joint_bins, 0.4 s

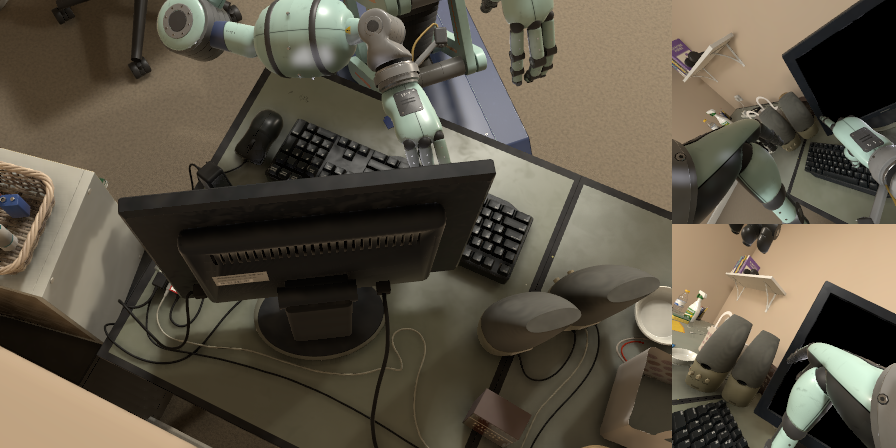R joints 42 49 -45 127 4 -72 68, 597 -210 175, 59 5 -81, 80 -12 58, 91, tips 14 -27 116, 22 117 119, 6 41 64, -10 38 59. L joints 110 6 -81 94 73 -98 85, 505 -92 329, 0 0 -100, -100 0 0, 96, tips 15 12 123, 21 -106 124, 4 -106 125, -13 -107 122. Torso joints 292. Camera 1006 -490 1240, -34 10 -94, 33 94 -2

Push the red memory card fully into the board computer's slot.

132 124 128 113 131 138 123 243 128 128 128 128 128 128 128 128 128 128 128 128 128 128 128 128 128 128 128 255 128 128 128 128 128 128 128 128 128 128 128 128 128
